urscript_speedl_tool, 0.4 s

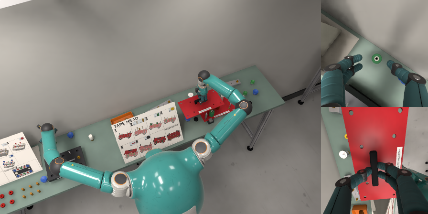R 207 1576 1099, 0 100 0, 39 0 -92, 9, tips 0 -13 144, 12 12 146, -12 13 146. L -790 1671 880, -33 91 24, 59 0 81, 56, tips 0 37 145, 12 -36 147, -12 -36 146. Base. Camera 2639, -3 83 55, 100 4 0

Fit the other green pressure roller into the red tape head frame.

speedl(in_tool([0.000, 0.000, 0.000, 0.00, 0.00, 0.00]), a=5) # right
rq_move(255) # right
set_thumb([0.000, 0.000, 0.000]) # right
set_index([0.000, 0.000, 0.000]) # right
set_middle([0.000, 0.000, 0.000]) # right
speedl(in_tool([-0.003, -0.002, 0.006, 0.01, 0.00, 0.01]), a=5) # left
rq_move(142) # left
set_thumb([0.000, 0.000, 0.000]) # left
set_index([0.000, 0.000, 0.000]) # left
set_middle([0.000, 0.000, 0.000]) # left
set_base([0.000, 0.000, 0.000])
